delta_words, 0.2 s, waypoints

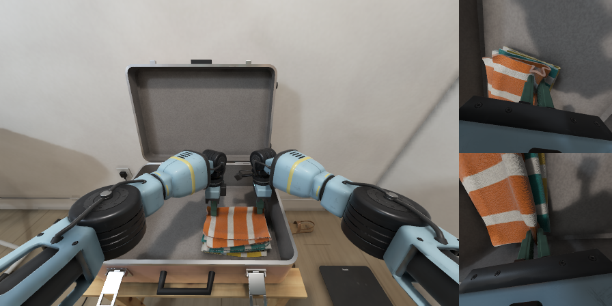R 115 514 365, 0 96 -27, 1 27 96, 9. L -58 518 359, -1 96 -28, 1 28 96, 9. Base. Head 0 34. Camera 597, 0 57 82, 100 0 0

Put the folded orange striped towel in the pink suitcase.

R up 2 away 8 tipaway 3 close 4 L left 1 up 1 away 9 tipaway 3 close 4 B500500500
